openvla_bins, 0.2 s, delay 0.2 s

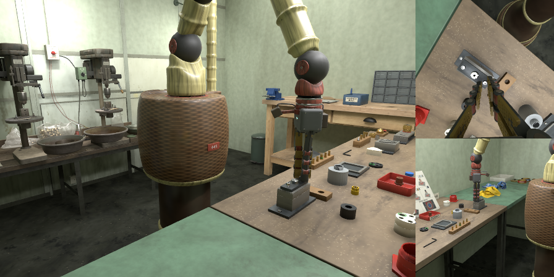R 260 93 750, 1 97 23, 11 -23 97, 14. Base. Camera 1174, -1 -97 -23

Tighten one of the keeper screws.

127 127 130 128 40 107 27 128 128 128
